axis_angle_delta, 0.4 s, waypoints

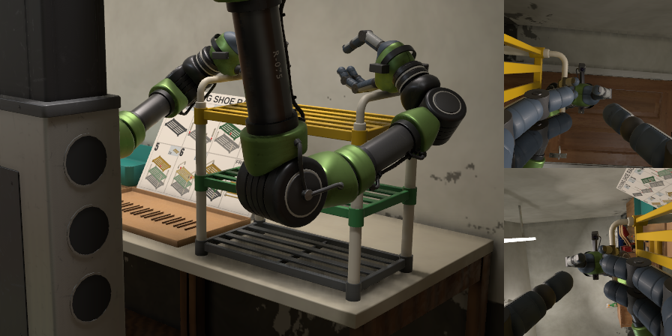R 519 -81 409, 23 97 2, 1 2 -100, 23, tips 0 -21 146, 12 19 147, -12 20 147. L 515 81 408, 28 -96 2, -1 1 100, 24, tips 0 21 145, 12 -20 147, -12 -20 146. Base. Camera -711 -920 541, 73 64 -22, 66 -75 1

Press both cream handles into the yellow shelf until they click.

right position: 0.0 0.0 -0.8; rotation: 0.98 -0.17 0.01 4.7; gripper: 2.3; thumb: 0.0 0.0 0.0; index: 0.0 0.0 0.0; middle: 0.0 0.0 0.0
left position: 0.0 0.0 -0.8; rotation: -0.97 -0.24 0.06 4.4; gripper: 2.3; thumb: 0.0 0.0 0.0; index: 0.0 0.0 0.0; middle: 0.0 0.0 0.0
base: 0.0 0.0 0.0
